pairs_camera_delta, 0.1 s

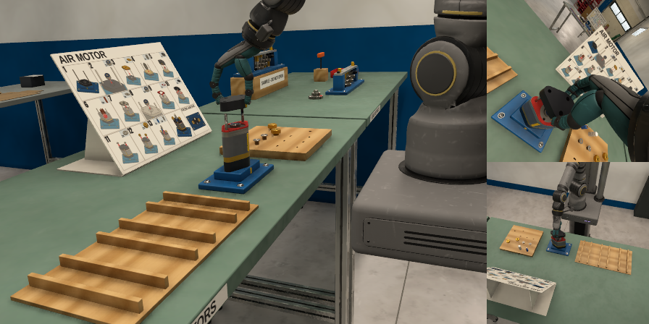R -20 -125 909, 5 95 29, -91 -7 41, 46, tips 13 10 105, 18 69 105, 3 68 105. Base. Camera 306, -5 -96 -29

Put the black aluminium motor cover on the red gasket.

position x=-1 y=+1 z=+0 rotation rx=+0.4 ry=+0.2 rz=+0.1 grip=-15 thumb thumb_x=+2 thumb_y=+21 thumb_z=-4 index index_x=-1 index_y=-15 index_z=-2 middle middle_x=+0 middle_y=-7 middle_z=-1 | base forward=+0 left=+0 turn_left=+0.0
